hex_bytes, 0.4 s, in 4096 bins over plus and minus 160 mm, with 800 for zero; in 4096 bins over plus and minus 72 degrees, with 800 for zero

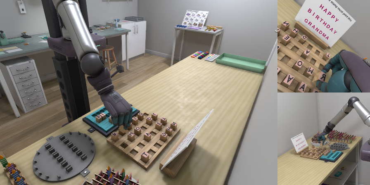R -50 412 462, 0 100 0, 78 -1 -63, 5, tips 15 33 124, 15 62 125, 6 44 63, -10 41 57, -22 41 51. Camera 503, 1 51 86, 100 -2 0

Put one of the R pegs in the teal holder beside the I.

967387801800800800FFF8008008008008008008008008008018107F7800800800
